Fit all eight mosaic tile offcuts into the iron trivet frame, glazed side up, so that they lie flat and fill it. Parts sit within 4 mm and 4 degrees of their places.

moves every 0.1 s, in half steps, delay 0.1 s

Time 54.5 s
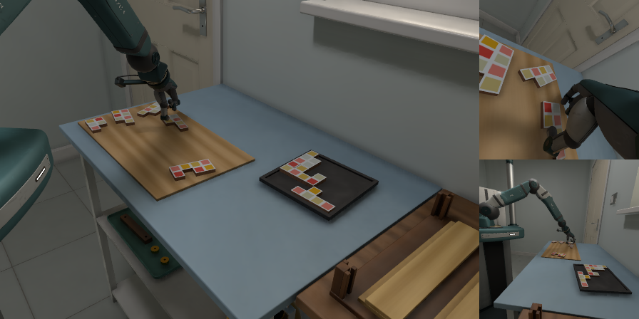C531 R454623510525597499506499600034t515513610i516580610m507543574e420507425

R492502499506446445500
R492506499512452445500
R494506498512462453500
R496508498513474463500
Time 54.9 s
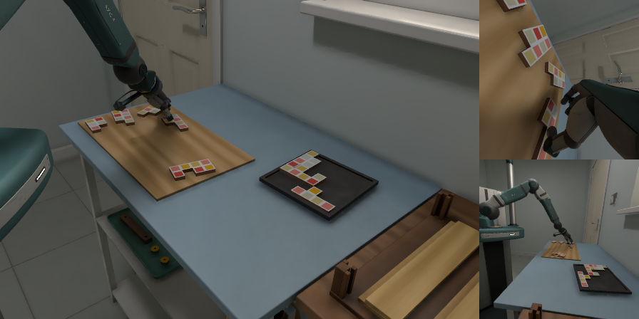C531 R453623511558579521467500594034t515513610i516580610m507543575e418507426

R496514498508486479500
R498520498
R500520500
R502514500
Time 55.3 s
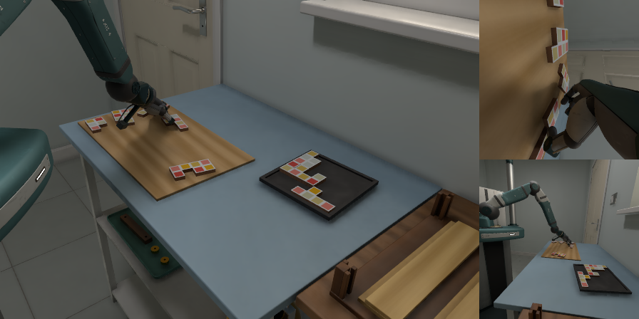C531 R453626511565569530458500591034t515513610i516580610m507543575e418510428

R500508498
R500502500
hold
hold
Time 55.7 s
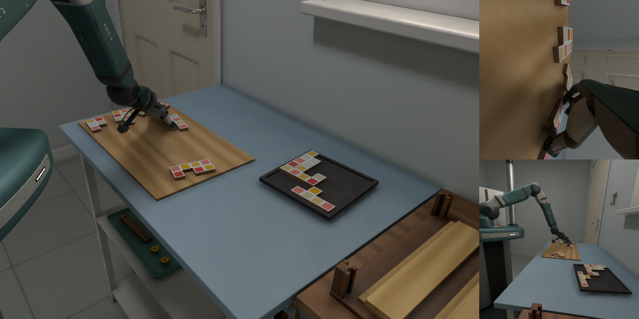C531 R453627511565570530459500591034t515513610i516580610m506543575e419511428

R500500498t501505497i501495497
hold
hold
R500500500t499500500i500501500
Rt500502500i500499500m500500498
